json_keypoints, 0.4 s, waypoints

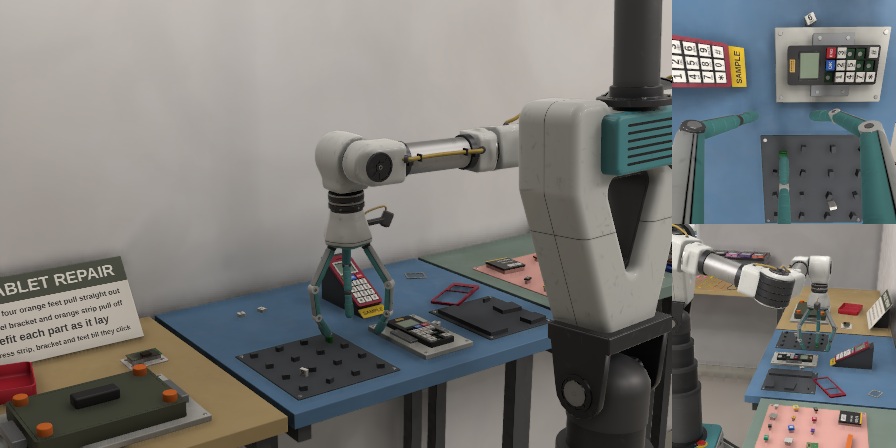R 525 -8 25, 0 -5 -100, -82 57 -2, 85, tips 0 -49 200, 43 25 199, -42 25 199. Base. Camera -651 942 608, 76 -59 -26, -62 -79 -1
{"arm": {"points": [525.5, -2.7, 144.6, 568.5, -37.9, 26.0, 481.8, 21.6, 23.5], "thumb": [0.0, -49.0, 199.6], "index": [42.5, 24.6, 199.3], "middle": [-42.2, 24.7, 199.2]}, "base": [0.0, 0.0, 0.000]}

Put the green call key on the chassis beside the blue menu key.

{"arm": {"points": [525.6, 5.2, 142.7, 569.0, -30.2, 24.1, 481.6, 29.7, 21.6], "index": [42.6, 24.7, 199.3], "middle": [-42.8, 24.8, 199.6]}, "base": [0.0, 0.1, 0.000]}
